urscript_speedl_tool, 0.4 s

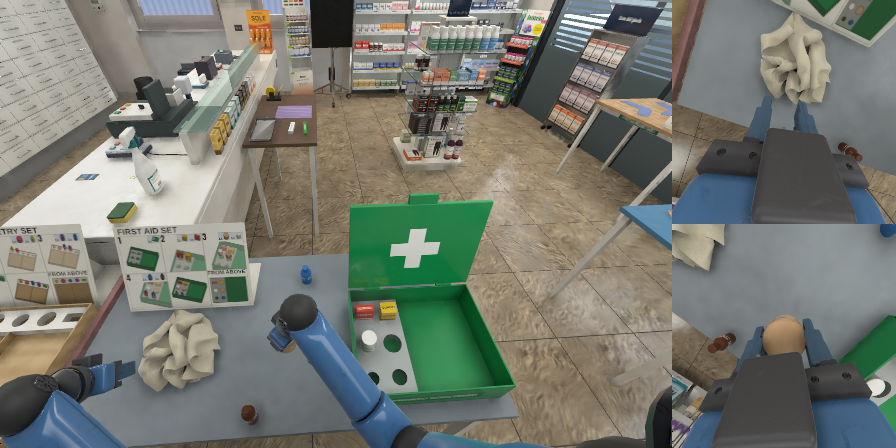R -137 710 323, -27 94 21, 61 0 79, 52. L -486 654 218, -12 87 49, 97 0 25, 34. Base. Camera 1647, 0 68 73, 100 0 0

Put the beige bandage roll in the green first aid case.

speedl(in_tool([-0.152, 0.168, -0.068, -0.03, 0.00, 0.11]), a=5) # right
rq_move(137) # right
speedl(in_tool([0.000, 0.000, 0.000, 0.00, 0.00, 0.00]), a=5) # left
rq_move(162) # left
set_base([0.000, 0.000, 0.000])
